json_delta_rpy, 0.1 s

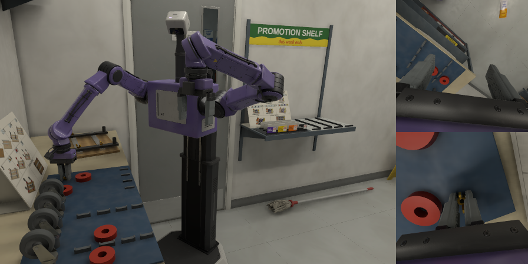R 570 -217 21, 0 0 -100, 65 -76 0, 15. L 437 392 357, 0 0 -100, 0 100 0, 94. Base. Camera 1098 906 550, -77 -58 -27, -61 79 2

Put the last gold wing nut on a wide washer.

{"right": {"position": {"x": -2.6, "y": -2.9, "z": 10.1}, "grip": 0.00}}
